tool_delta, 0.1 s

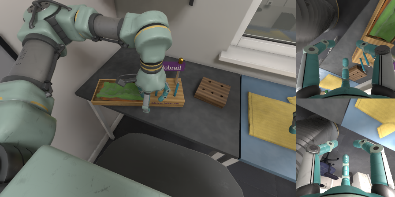R 397 309 126, 0 100 0, 87 0 -49, 44, tips 0 -30 147, 26 15 147, -26 15 147. L 7 380 287, 0 100 0, -70 0 71, 59, tips 0 38 147, 32 -19 147, -33 -19 147. Base. Head 19 52. Camera 559, 0 79 61, 100 0 0

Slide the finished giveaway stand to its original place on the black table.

R499500500500500500501t500500500i500500500m500500500 L502507503500500496503t500502500i502499500m498499500 B500500500
